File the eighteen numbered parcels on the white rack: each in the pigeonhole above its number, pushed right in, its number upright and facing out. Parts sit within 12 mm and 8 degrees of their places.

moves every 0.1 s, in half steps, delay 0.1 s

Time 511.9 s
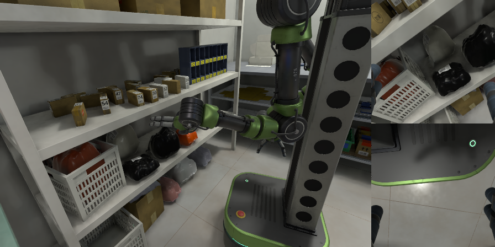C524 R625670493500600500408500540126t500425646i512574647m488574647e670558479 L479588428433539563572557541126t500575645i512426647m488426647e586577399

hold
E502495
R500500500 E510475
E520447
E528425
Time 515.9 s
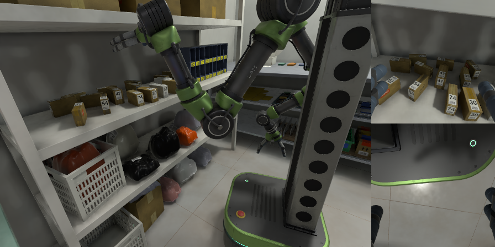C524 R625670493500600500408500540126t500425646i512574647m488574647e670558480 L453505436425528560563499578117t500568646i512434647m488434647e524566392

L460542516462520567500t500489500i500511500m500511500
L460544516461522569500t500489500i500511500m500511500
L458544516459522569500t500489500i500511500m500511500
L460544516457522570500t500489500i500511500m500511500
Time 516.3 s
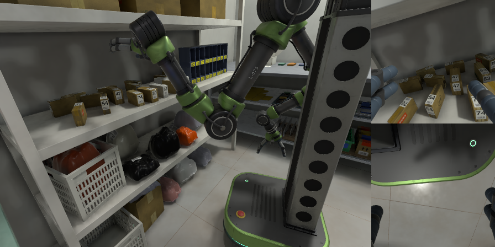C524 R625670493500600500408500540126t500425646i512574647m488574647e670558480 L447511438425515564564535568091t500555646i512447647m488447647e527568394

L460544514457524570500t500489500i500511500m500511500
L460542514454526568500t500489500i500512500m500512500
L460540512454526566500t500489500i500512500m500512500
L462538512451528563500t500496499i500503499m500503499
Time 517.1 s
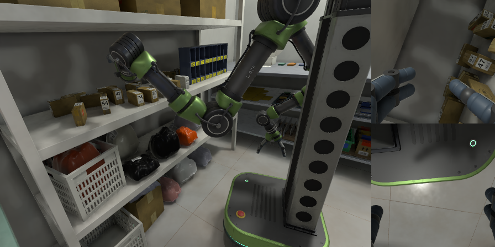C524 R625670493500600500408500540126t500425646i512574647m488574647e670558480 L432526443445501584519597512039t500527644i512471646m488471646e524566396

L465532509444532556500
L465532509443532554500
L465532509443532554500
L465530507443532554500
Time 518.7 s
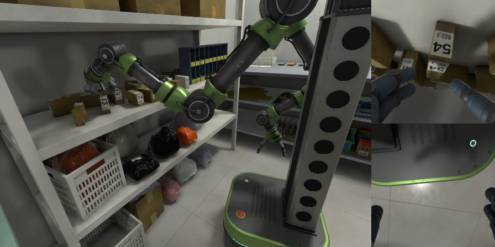C524 R625670493500600500408500540126t500425646i512574647m488574647e670558480 L410550449472567569410507457043t500531646i512470647m488470647e513558406

hold
L502500502498500502500
hold
hold
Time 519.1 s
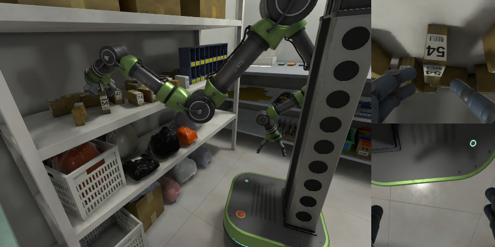C524 R625670493500600500408500540126t500425646i512574647m488574647e670558480 L409552450471569566409500459043t500531646i512470647m488470647e513558407

hold
hold
hold
L504496499
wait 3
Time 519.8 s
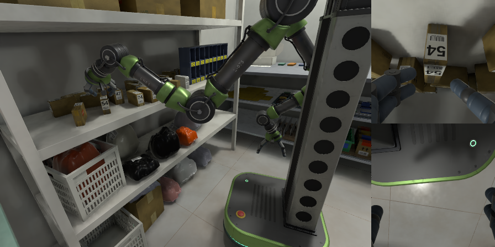C524 R625670493500600500408500540126t500425646i512574647m488574647e670558480 L409552450471569566409500459043t500531646i512470647m488470647e513558407

L500510502
L499524506
L498538509
L496542511
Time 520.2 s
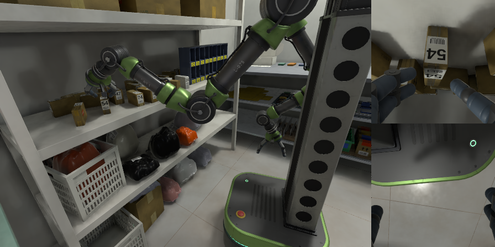C524 R625670493500600500408500540126t500425646i512574647m488574647e670558480 L409554450471569566409500459043t500531646i512470647m488470647e514559407

L498542509
L498536509
L501522504
hold
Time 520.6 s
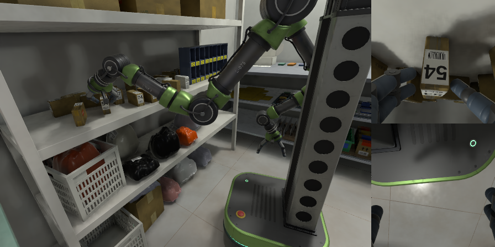C524 R625670493500600500408500540126t500425646i512574647m488574647e670558480 L408561452471569566409500459043t500531646i512470647m488470647e516560407

L502500500
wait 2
Lt500494500i500505500m500505500
hold
Li500505500m500505500
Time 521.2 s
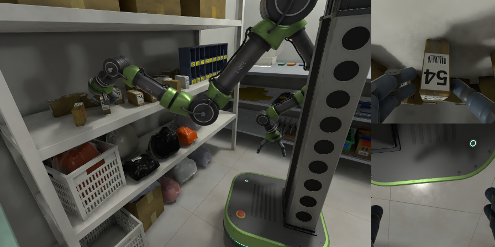C524 R625670493500600500408500540126t500425646i512574647m488574647e670558480 L408562452471569566409500459039t500529646i512472647m488472647e517561407

Lt500494500i500505500m500505500
Lt500494500i500505500m500505500
Lt500494500i500505500m500505500
Lt500498500i500501500m500501500
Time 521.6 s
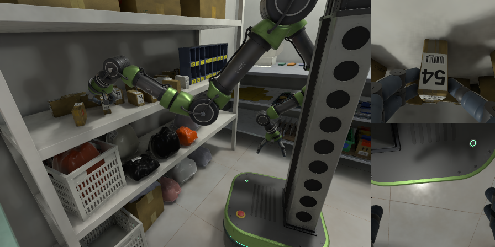C524 R625670493500600500408500540126t500425646i512574647m488574647e670558480 L408562452471569566409500459030t500523646i512476647m488477647e517561407

Lt500494497i500504498m500504498
Lt500489495i500508497m500508497
Lt500486495i500511497m500510497
hold
Lt500488496m500510497
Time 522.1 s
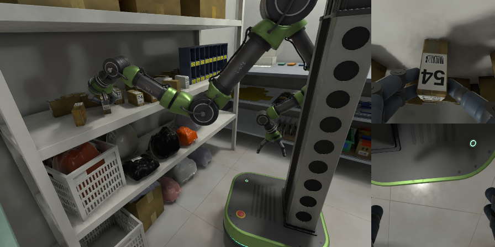C524 R625670493500600500408500540126t500425646i512574647m488574647e670558480 L408562452471569566409500459027t500522645i512477646m488477646e517561407

hold
Li500511497
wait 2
L502484500
L502468500
L510452500500496500500
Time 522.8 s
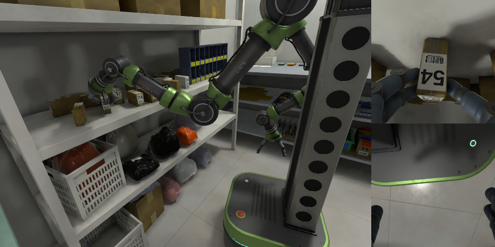C524 R625670493500600500408500540126t500425646i512574647m488574647e670558480 L408561452471569566409500459027t500521645i512477647m488477646e516561407

L522444500500492500500
L545434501498486500500
L566426505498482500500
L587418519498478500500
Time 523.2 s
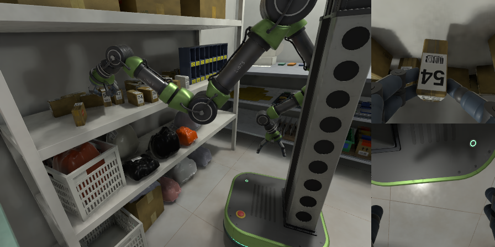C524 R625670493500600500408500540126t500425646i512574647m488574647e670558480 L411553452468570564410500456027t500521645i512477647m488477646e516560408

L598414533500478500500
L600416553504480501500
L594422563507482503500
L580436566507484505500
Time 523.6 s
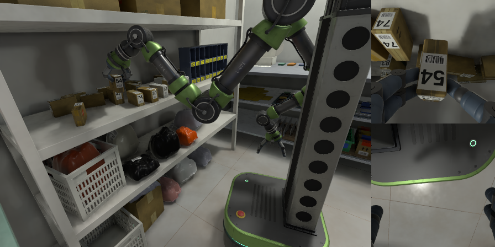C524 R625670493500600500408500540126t500425646i512574647m488574647e670558480 L428537458459569559417499444027t500521645i512477647m488477646e520562414

L565446560507486505500
L548462546507490505500
L533474532
L518486517
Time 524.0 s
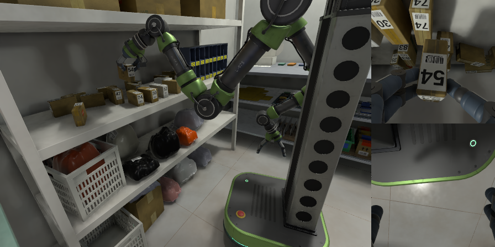C524 R625670493500600500408500540126t500425646i512574647m488574647e670558480 L437529467453566559422499438027t500521645i512477647m488477646e523562421

hold
hold
hold
hold
B498496500
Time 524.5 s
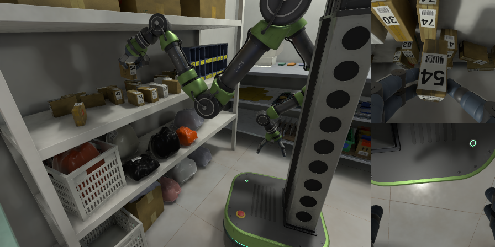C524 R625670493500600500408500540126t500425646i512574647m488574647e670558480 L439528469452565559422499437027t500521645i512477647m488477646e524562423

B494488500
B489479500
B484470500
B480462500
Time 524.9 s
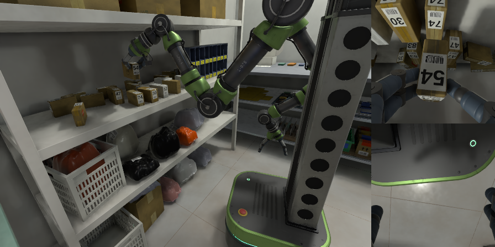C524 R628670495500600500408500540126t500425646i512574647m488574647e674558483 L442528471452565559422500437027t500521645i512477647m488477646e527562426

B476455500
B473450499
B470445499
B468440500
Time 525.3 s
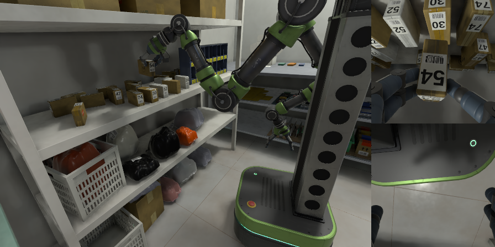C524 R646670510500600500408500540126t500425646i512574647m488574647e689558495 L461528486452565559422500437027t500521645i512477647m488477646e543562438

Lt500489497i500511496m500511497 B467437500
B466435500
B465435499
B465436500
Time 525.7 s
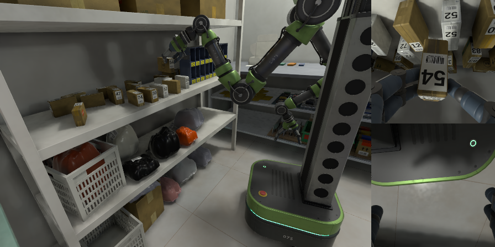C524 R669670528500600500408500540126t500425646i512574647m488574647e712558513 L484528505452565559422499437027t500522645i512478646m488478646e565562456

B467438500
B469441500
B471445499
B474451499
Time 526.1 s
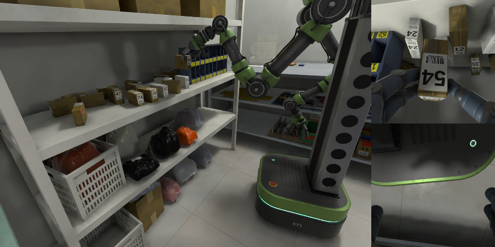C524 R689670544500600500408500540126t500425646i512574647m488574647e734558531 L504528521452565559422499437027t500522645i512478646m488478646e588562474

B478458500
B482465500
B485473500
B490481500
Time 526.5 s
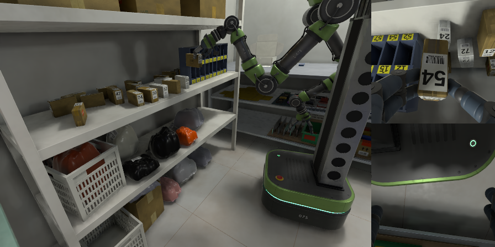C524 R706671558500600500408500540126t500425646i512574647m488574647e750558543 L521528535452565559422499437027t500522645i512478646m488478646e603562487

B495491500
hold
hold
hold
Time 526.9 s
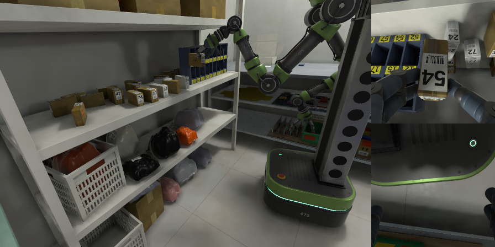C524 R710670560500600500408500540126t500425646i512574647m488574647e755558547 L524528537452565559422499437027t500522645i512478646m488478646e608562491

hold
hold
L510504510500498500500
L517514521498496498500
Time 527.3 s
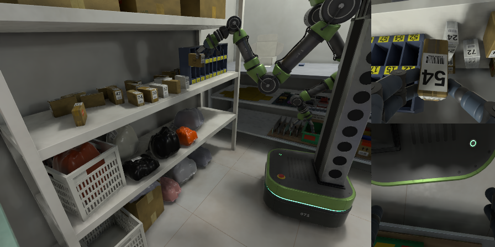C524 R709670560500600500408500540126t500425646i512574647m488574647e755558547 L524528537452565559422499437027t500522645i512478646m488478646e608562491

L531530541497492496500
L545542558495490495500
L561554577495486495500
L569562590495482495500
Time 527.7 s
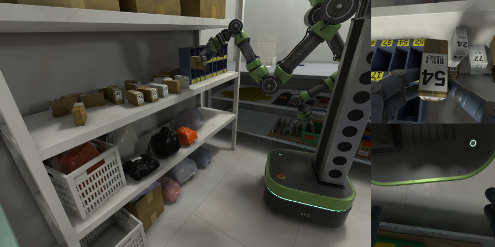C524 R709670560500600500408500540126t500425646i512574647m488574647e755558547 L529533544451567556425500434027t500522645i512478646m488478646e612563493

L573568597497480496500
L567568597497482496500
L555560589498484498500
L538548576500486500500
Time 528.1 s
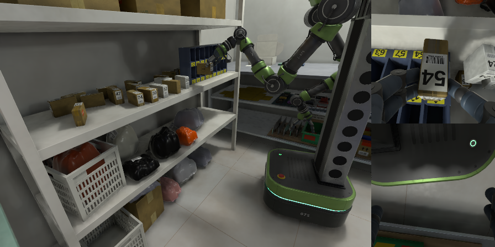C524 R709670560500600500408500540126t500425646i512574647m488574647e755558547 L539543558447569549432500427027t500522645i512478646m488478646e622565499

L522532559500490500500
L508520541500492500500
L502510522
hold
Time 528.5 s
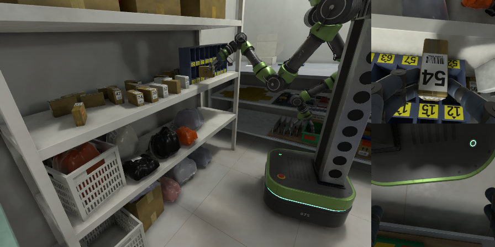C524 R709670560500600500408500540126t500425646i512574647m488574647e755558547 L543551570444570544438499422027t500522645i512478646m488478646e626565504

hold
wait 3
L499498496
L497498496t500488496i500509498
hold
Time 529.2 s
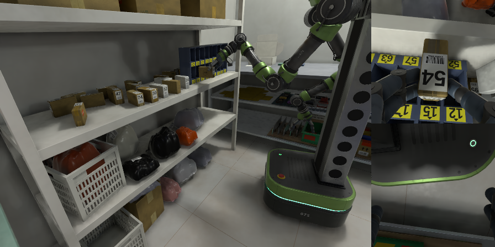C524 R709670560500600500408500540126t500425646i512574647m488574647e755558547 L543551571444570544438500422027t500522645i512478646m488478646e626564504

hold
L502498498
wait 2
L491500504502500500500
L478500513
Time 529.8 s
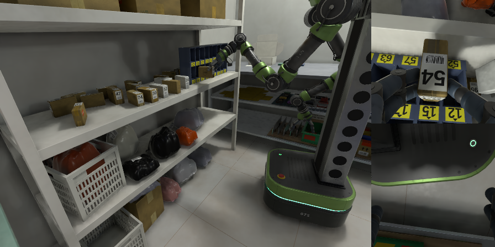C524 R709670560500600500408500540126t500425646i512574647m488574647e755558547 L543551571444570544438500422027t500522645i512477646m488478646e626564504

L468500521
L463500528
L461502530
L459504531
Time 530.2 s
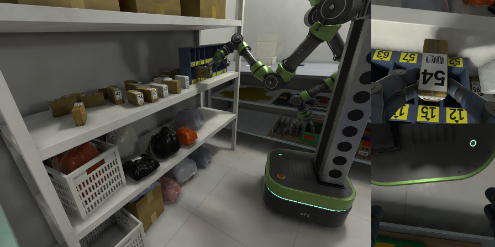C524 R709670560500600500408500540126t500425646i512574647m488574647e755558547 L539551573444570545438500422027t500522645i512477646m488478646e623562507

L457508531
L457510531
L461508528
L468506525
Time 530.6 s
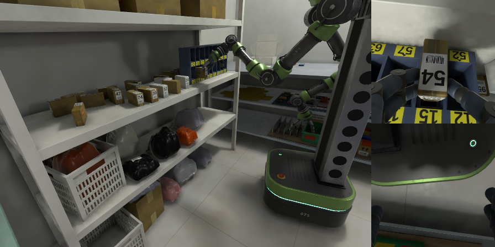C524 R709670560500600500408500540126t500425646i512574647m488574647e755558547 L532553579444570545438500422027t500522645i512477646m488478646e619558510

hold
L491502506
L498502500
hold
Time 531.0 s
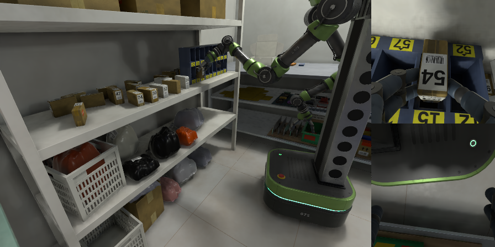C524 R710670560500600500408500540126t500425646i512574647m488574647e755558547 L527553583444569545438500422027t500522645i512477646m488478646e616556512

hold
L500498498
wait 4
L502500498t500492498i500507498m500507498
Lt500498499i500502499m500502499
Lt500501500i500499500m500499500
Lt500502500i500498500m500498500
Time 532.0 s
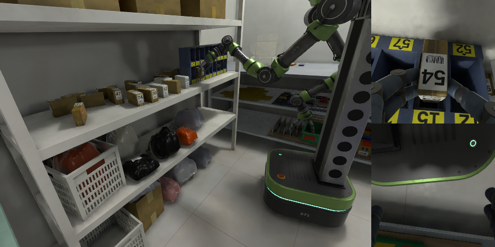C524 R709670560500600500408500540126t500425646i512574647m488574647e755558547 L527553583444569545438500422028t500523645i512477646m488477646e616555512

Lt500503500i500497500m500497500
Li500497500m500497500
Lt500502500
Lt500502500i500499500
L504498497t500502500
L512498489
L525500481
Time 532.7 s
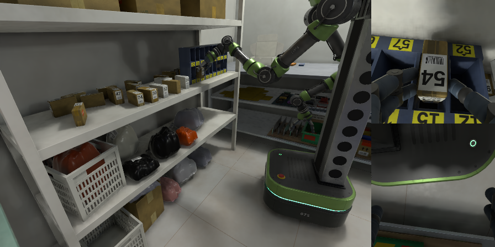C524 R709670560500600500408500540126t500425646i512574647m488574647e755558547 L527554583444570545438500422036t500526645i512473646m488474646e616556512

L540500467
L549500461
L545498462
L532500469
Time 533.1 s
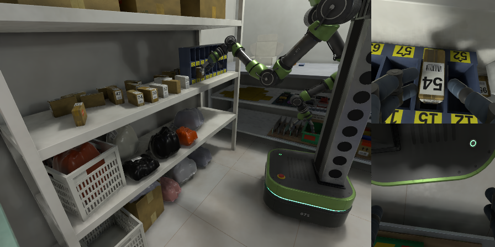C524 R709670560500600500408500540126t500425646i512574647m488574647e755558547 L532554579444569545438500422037t500528645i512473646m488473646e620559509

L509504472
L490506471
L476508472
L473506477
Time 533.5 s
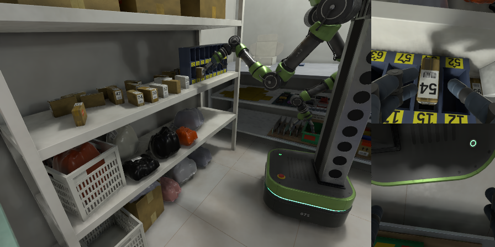C524 R710670560500600500408500540126t500425646i512574647m488574647e755558547 L536554575444569545438500422037t500528645i512473646m488473646e622562506

L472504491
L473502506
L475498517
L477498517
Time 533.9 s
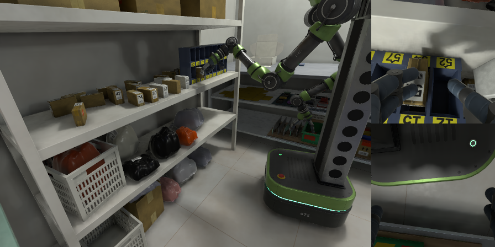C524 R709670560500600500408500540126t500425646i512574647m488574647e755558547 L531555572444570545438500422037t500528645i512473646m488473646e620562505

L486498511
hold
hold
L500498500t500501500i500499500m500497501
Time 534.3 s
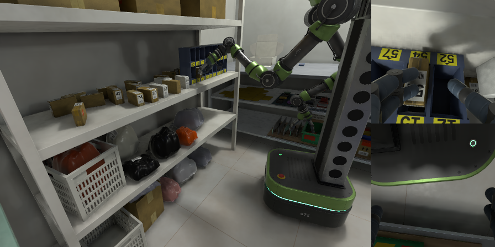C524 R710670560500600500408500540126t500425646i512574647m488574647e755558547 L528556574444570545438500422036t500528645i512473646m488475646e618560507

L509498492t500510500i500491500m500487501
L518498480t500512500i500488500m500482501
L519496463m500481500
L512494449m500493500
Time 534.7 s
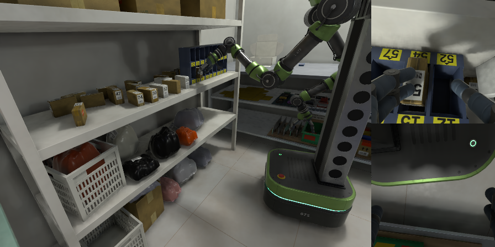C524 R709670560500600500408500540126t500425646i512574647m488574647e755558547 L528555573444570545438500422051t500534646i512467646m488466647e619561506

L489488427m500501500
L465484409502498502500
L437478392
L421476381503500504500
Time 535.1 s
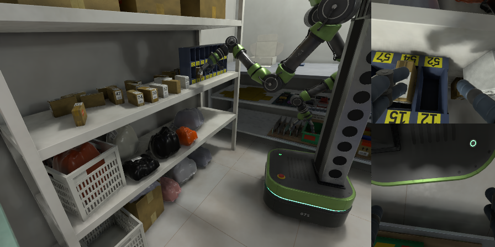C524 R709670560500600500408500540126t500425646i512574647m488574647e755558547 L529554565444570545438500422062t500539645i512462646m488459647e620564500

L408474378503500504500
L404474379503500504500
L402474379503500504500
L402476379503500504500
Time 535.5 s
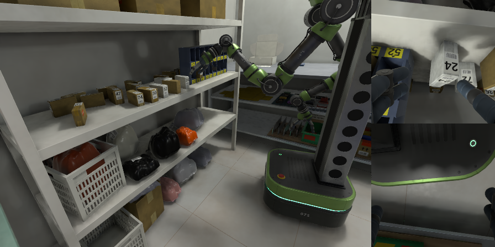C524 R709670560500600500408500540126t500425646i512574647m488574647e755558547 L513550543443568546438501422061t500539645i512462646m488461647e613564492

L400480380505500505500
L400482381
L400484381505498505500
L400488381505498505500
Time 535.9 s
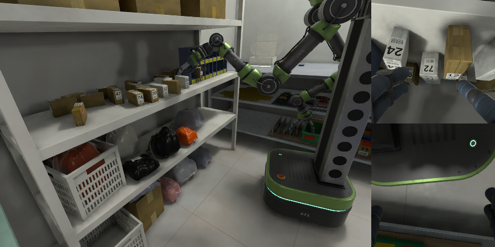C524 R709670560500600500408500540126t500425646i512574647m488574647e755558547 L498547526442566548438501422061t500539645i512462646m488461647e604561484

L400492381503500505500
L398496382503500505500
L399504386504500507500
L403512393504500507500
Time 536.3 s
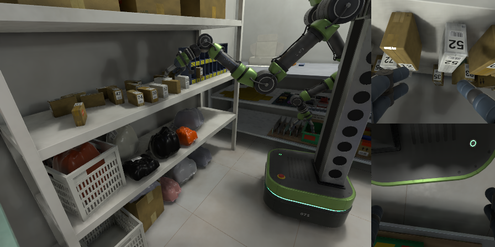C524 R709670560500600500408500540126t500425646i512574647m488574647e755558547 L479545503440563549437502422061t500539645i512462646m488461647e595556476

L415522411504500507500
L429530433501500506500
L449532459501500506500
L467528478
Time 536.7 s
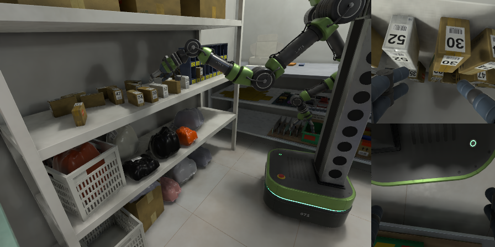C524 R709670560500600500408500540126t500425646i512574647m488574647e755558547 L464548489438560551437501422061t500539645i512462646m488461647e587550468

L484516491
L495508497498500502500
L500502500
hold
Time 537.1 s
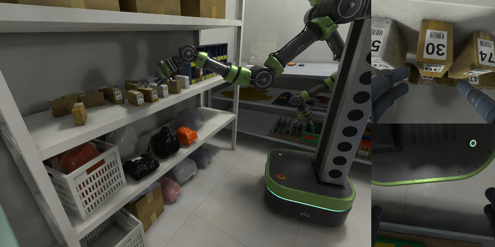C524 R709670560500600500408500540126t500425646i512574647m488574647e755558547 L458553484437559551437500422061t500539645i512462646m488461647e586548467

hold
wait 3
L505496503
hold
hold
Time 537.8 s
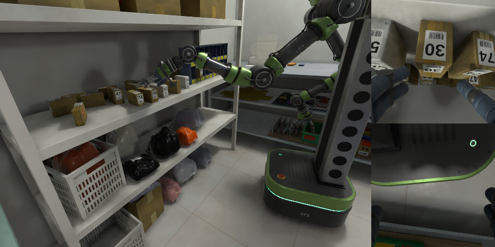C524 R709670560500600500408500540126t500425646i512574647m488574647e755558547 L458553484437559551437500422061t500539645i512462646m488461647e586548467

hold
hold
L498510502
L497524505
L493538507
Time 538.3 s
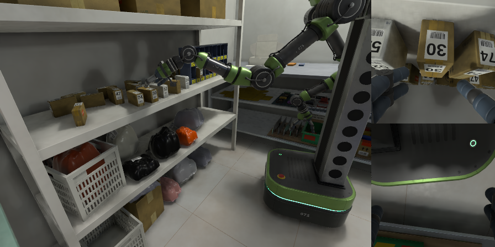C524 R709670560500600500408500540126t500425646i512574647m488574647e755558547 L458553485437559551437500422061t500539645i512462646m488461647e586549467

L494542509
L494542509
L495534507
L497522505
